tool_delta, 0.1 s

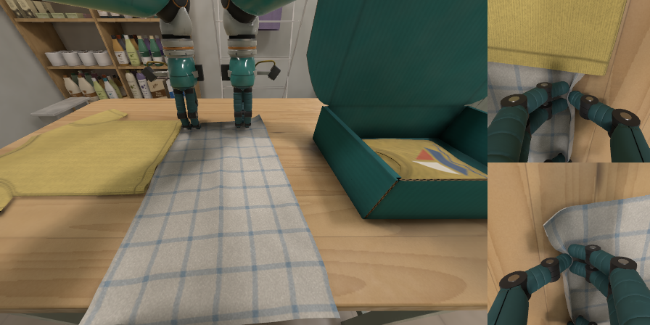R -3 195 402, 0 100 -4, 3 -4 -100, 0, tips 0 -5 141, 12 7 143, -12 8 143. L -131 195 393, 0 100 -4, -7 4 100, 0, tips 0 8 142, 12 -8 144, -12 -8 144. Base. Head 0 40. Camera 209, 0 64 77, 100 0 0

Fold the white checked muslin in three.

R500500501500500500503t500495504i500503502m500503503 L500500502500500500503t500503503i500497502m500499502
